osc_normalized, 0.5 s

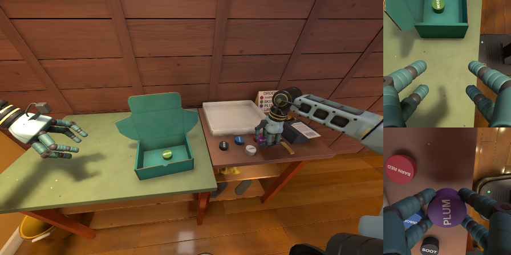R 462 -435 80, 1 0 -100, -99 13 -1, 27, tips 19 -21 130, 19 22 131, -19 22 130, -19 -23 131. L 498 290 198, 0 -58 -82, -100 0 0, 51, tips 19 34 131, 19 -34 131, -19 -34 131, -19 34 131. Base. Head -13 40. Camera 136 -19 510, 74 -17 -65, -22 -97 0

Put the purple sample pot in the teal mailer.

[0.023, 0.589, 0.089, -0.003, 0.002, 0.576, 0.81, 0.001, 0.017, -0.004, 0.000, -0.022, -0.013, 0.000, -0.020, -0.009, 0.000, 0.023, -0.008, 0.000, 0.000, 0.000, 0.000, 0.000, 0.000, 0.08, 0.000, 0.000, 0.000, 0.000, 0.000, 0.000, 0.000, 0.000, 0.000, 0.000, 0.000, 0.000, 0.000, 0.000, 0.000, 0.000, 0.000]
